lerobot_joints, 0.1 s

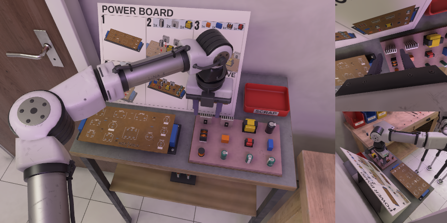R joints -51 103 92 89 -103 -89 -55, 795 57 71, 0 0 -100, 31 -95 0, 48. Torso joints 612. Camera 376 -95 675, 49 33 -80, 49 -87 -6
{"j1.pos": -50.8, "j2.pos": 103.4, "j3.pos": 91.7, "j4.pos": 88.7, "j5.pos": -103.5, "j6.pos": -88.8, "j7.pos": -55.5, "grip.pos": 44, "t1.pos": 612.4}

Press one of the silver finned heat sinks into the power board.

{"j1.pos": -50.8, "j2.pos": 103.6, "j3.pos": 92.1, "j4.pos": 89.0, "j5.pos": -103.6, "j6.pos": -88.1, "j7.pos": -55.5, "grip.pos": 44, "t1.pos": 610.3}
